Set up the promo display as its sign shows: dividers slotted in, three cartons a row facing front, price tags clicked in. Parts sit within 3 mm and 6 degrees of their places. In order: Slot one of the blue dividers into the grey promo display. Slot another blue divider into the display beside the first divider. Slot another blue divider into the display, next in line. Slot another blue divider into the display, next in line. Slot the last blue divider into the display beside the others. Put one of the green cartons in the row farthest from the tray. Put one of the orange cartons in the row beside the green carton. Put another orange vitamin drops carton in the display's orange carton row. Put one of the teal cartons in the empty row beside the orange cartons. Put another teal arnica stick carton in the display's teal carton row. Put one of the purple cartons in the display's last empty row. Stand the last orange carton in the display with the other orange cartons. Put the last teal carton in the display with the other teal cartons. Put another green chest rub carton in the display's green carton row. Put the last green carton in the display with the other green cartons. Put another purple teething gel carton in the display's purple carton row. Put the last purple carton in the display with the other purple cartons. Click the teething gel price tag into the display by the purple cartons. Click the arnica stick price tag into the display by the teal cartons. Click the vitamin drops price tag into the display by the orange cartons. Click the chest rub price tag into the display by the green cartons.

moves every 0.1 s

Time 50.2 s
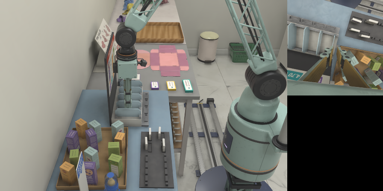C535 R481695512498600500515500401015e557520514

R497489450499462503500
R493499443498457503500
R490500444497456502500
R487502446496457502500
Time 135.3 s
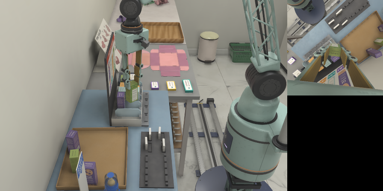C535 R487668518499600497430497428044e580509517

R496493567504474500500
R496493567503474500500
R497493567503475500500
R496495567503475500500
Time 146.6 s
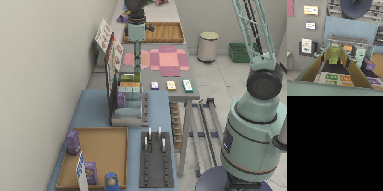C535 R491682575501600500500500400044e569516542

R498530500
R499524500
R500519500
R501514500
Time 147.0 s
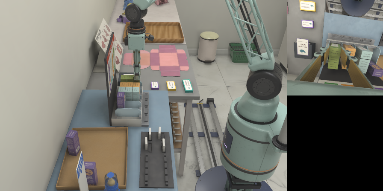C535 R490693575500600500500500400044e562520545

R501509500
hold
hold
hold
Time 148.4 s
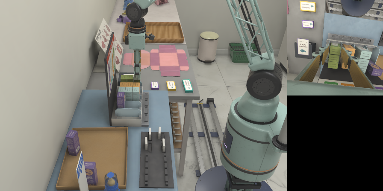C535 R491689575500600500500500400051e565518544

R496470473500507500500
R494477453500513500500
R492487438500518499500
R491495432499520499500
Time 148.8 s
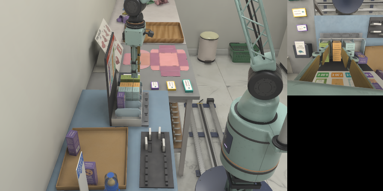C535 R489679557500600501482501402051e572514532

R491501431498520500500
R491503430498520500500
R490504429498520500500
R488505430497520500500
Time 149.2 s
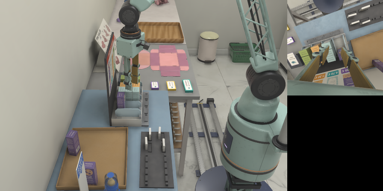C535 R485680528500600503454502411051e570513519

R487505431497520501500
R485505431497520501500
R483506430497520500500
R481507432497520500500
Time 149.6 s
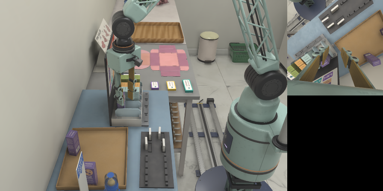C535 R479681499500600503430502429051e565516506

R479508433496520501500
R477507434497520501500
R475508434497520501500
R473510434497520501500
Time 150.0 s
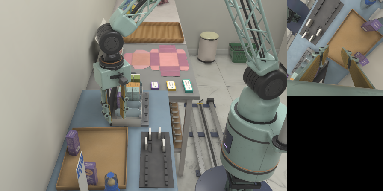C535 R471684471501600503412502452051e556522493

R472510435497520501500
R471510435497520501500
R472510436497519501500
R473511439498518502500
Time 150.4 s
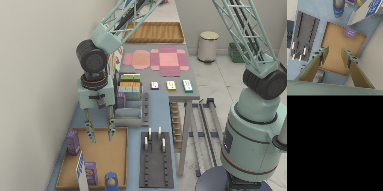C535 R459687444501600502402501480051e545531478

R475513447498516502500
R480512457497513502500
R486512471497509501500
R492512483498505501500
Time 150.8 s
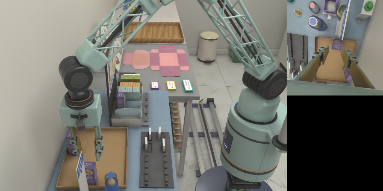C535 R452692425501600502400501499051e538540467

R495510493
R498505498498501501500
hold
R500500500499500501500
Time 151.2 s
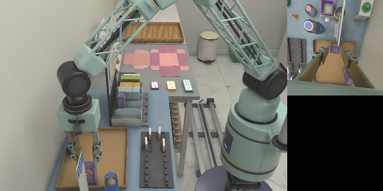C535 R450695423501600500400501502051e537542466

hold
hold
R500509500500501500500
R500517500
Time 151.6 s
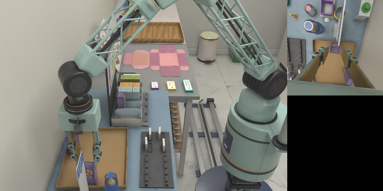C535 R451695423500600500400500502051e537542466

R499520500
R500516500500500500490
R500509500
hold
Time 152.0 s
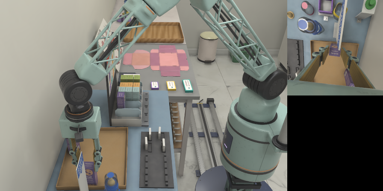C535 R450702423500600500400500502050e534545464

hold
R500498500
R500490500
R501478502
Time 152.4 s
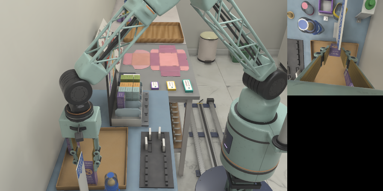C535 R450701423500600500400500502044e534544465

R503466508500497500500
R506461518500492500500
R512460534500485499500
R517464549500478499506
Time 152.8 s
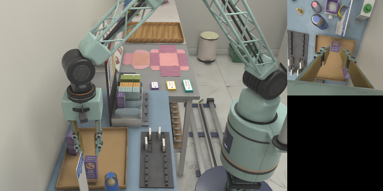C535 R453685431499600500400499490041e543535472

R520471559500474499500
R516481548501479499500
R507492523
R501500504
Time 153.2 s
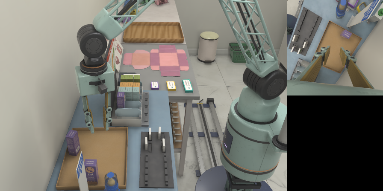C535 R459676449498600498407498463041e552526484

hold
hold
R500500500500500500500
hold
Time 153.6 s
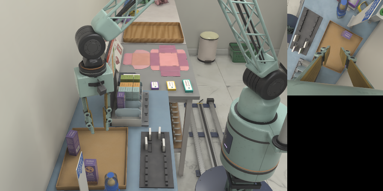C535 R459677449499600499407499464041e551526484

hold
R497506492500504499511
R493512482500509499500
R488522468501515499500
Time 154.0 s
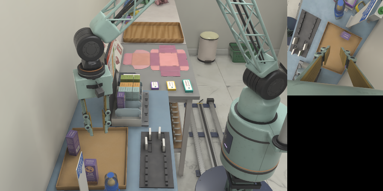C535 R457679446500600499405500469044e549528482

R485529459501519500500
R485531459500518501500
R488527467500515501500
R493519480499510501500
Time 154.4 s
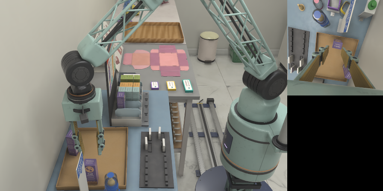C535 R452691430501600501400501494052e539539470

R496515490
R499507497498501501500
R500502499
R500500500499500501500
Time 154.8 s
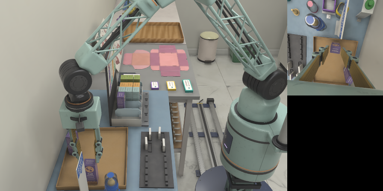C535 R451695427501600500400501499052e537541468

hold
R500501500
R500508500500501500500
R499516500500502500500
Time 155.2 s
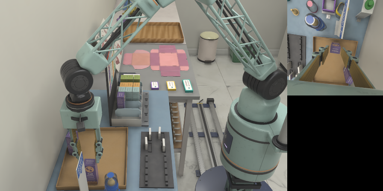C535 R451696427500600500400500499052e537541468

R499519499
R499515500500500501489
R500509500500500501500
hold
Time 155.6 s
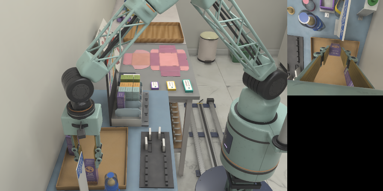C535 R451702427500600500400500500045e534544467

hold
R500499500
R500491500
R500479501
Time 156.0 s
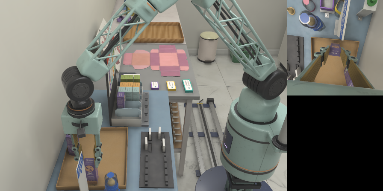C535 R451700427500600500400500500044e535543467

R503467507500497500500
R506460516500492500500
R511460532500485500500
R516464547500479499500
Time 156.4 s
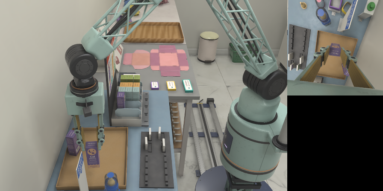C535 R454684436499600500401499485044e543534474

R519470557500475499500
R521474560501473499500
R522478561501472499500
R521479561502472499500
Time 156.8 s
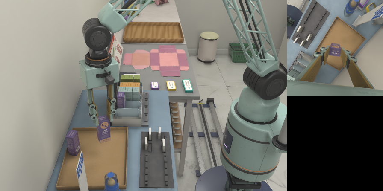C535 R463673462498600498415498447044e555523489

R521479562502472499500
R522479562502472498500
R522480563502472498500
R521481562503472499500
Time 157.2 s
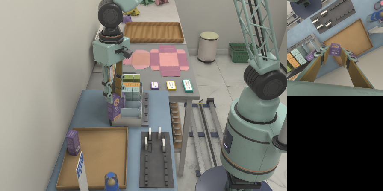C535 R471664488499600498443497418044e568515503

R522482562503472499500
R521484562503472499500
R520487559502474499500
R519490554502476498500
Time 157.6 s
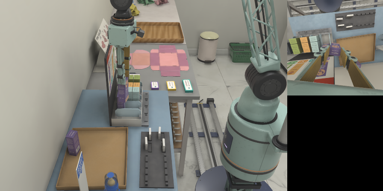C535 R479658513498600497480497402044e579510514

R515496545503480499500
R511501535503484499500
R507507522503490499500
R503509511
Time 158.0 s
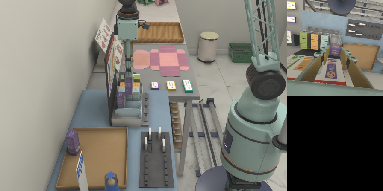C535 R484659526499600498500498400044e583509519

R501507503502499499500
hold
hold
hold
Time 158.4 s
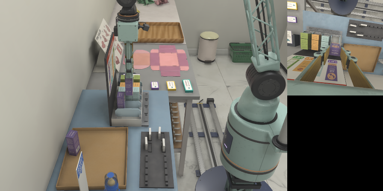C535 R484660526500600499500499400044e582509519

R499513500501500500500
R498527500
R497537500
R499536500
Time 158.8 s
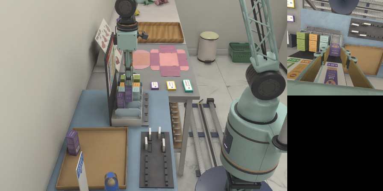C535 R483671526500600500500500400044e575511519

R499534500
R499533500
R499528500
R499524500
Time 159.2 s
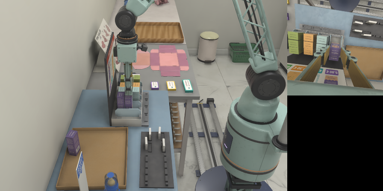C535 R482685526500600500500500400044e566515520

R499519500
R498515500
R499511500
R500508500500500500500
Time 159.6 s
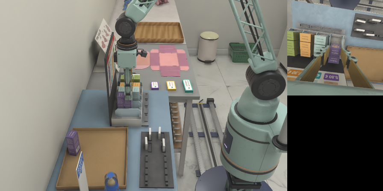C535 R482690526500600500500500400044e561518520

R500504500
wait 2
R500502500
R500501500500500500510
R500501500500500500507
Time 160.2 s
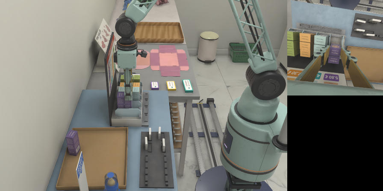C535 R482691526500600500500500400044e560518520

hold
hold
R500498500
R500488500
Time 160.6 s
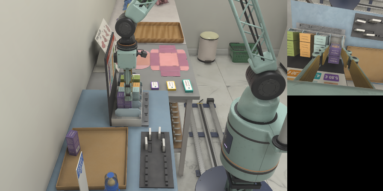C535 R482690526500600500500500400051e560518520

R500477500
R501464499500499500500
R500458495500495500500
R500463483500485498500
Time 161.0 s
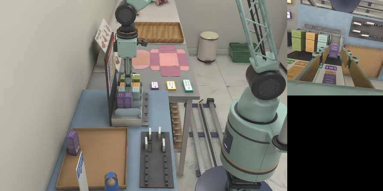C535 R482675524499600500506500400051e570513519

R498475471500474497500
R496491458501462496500
R494500451501453496500
R487508450502449496500
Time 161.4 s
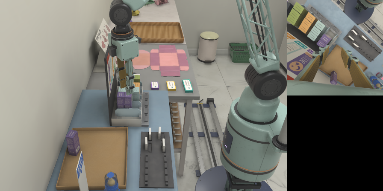C535 R480671507503600504560501420051e571513511

R480511455501449497500
R471512461501449498500
R464514466502450498500
R458515469502450499500
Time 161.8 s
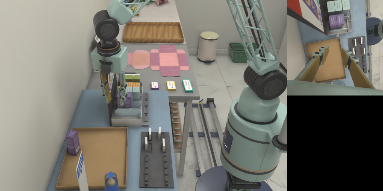C535 R468676490503599511598499482051e559519501

R455516471502450500500
R454515475502451502500
R453515476501453503500
R454514478501455504500
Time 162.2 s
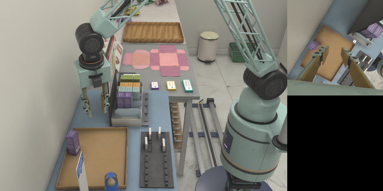C535 R449682479495599514586498551051e547528492

R455514479501456504500
R458514479501458505500
R460514481500461505500
R466514484500467505500
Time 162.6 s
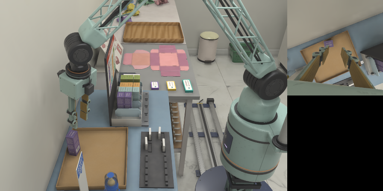C535 R432688470485598509543498590051e538535488

R472514488499474504500
R481512491499482504500
R489511496499490503500
R496508499499495502500
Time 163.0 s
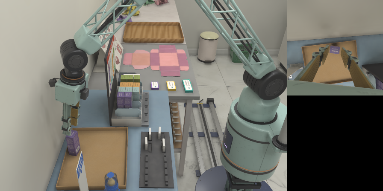C535 R425693467481598505521499598051e532539487

hold
hold
R500500500
hold
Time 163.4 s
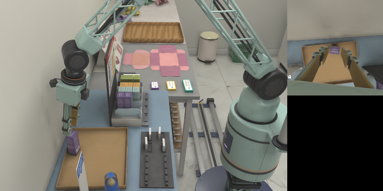C535 R425694467480598504520500598051e532539487

hold
R500505499
R500511499
R500517499
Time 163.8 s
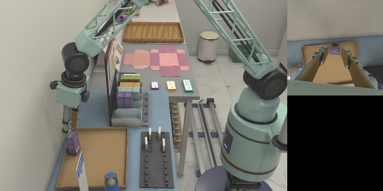C535 R425697467480598504520500598051e531540487

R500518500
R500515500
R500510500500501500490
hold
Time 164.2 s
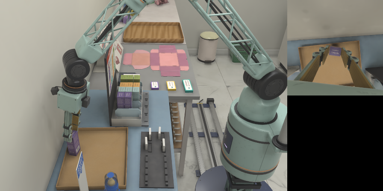C535 R425702467480598504521500598046e528543486

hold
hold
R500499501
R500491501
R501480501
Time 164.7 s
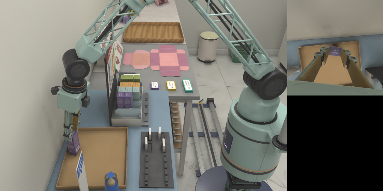C535 R425701467480598504521500598044e529542486

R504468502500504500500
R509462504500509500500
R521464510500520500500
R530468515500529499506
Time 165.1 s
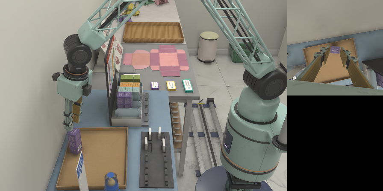C535 R429687469480598507535501594041e538534488

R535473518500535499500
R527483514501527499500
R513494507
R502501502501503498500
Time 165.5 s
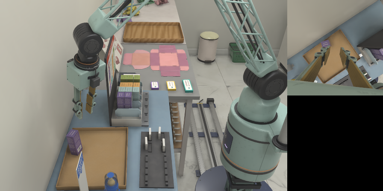C535 R440679475482598513565502576041e547528490

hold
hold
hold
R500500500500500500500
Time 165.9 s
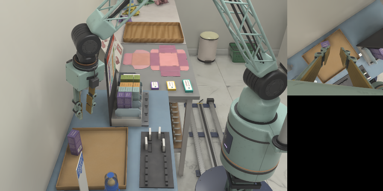C535 R440679475484598513566500575041e546529490

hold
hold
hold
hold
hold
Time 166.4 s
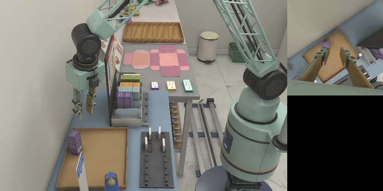C535 R440679475484598513566501575041e546528490

R495504497500495500511
R489509494501490500500
R481517490501482500500
R476523487500476500500
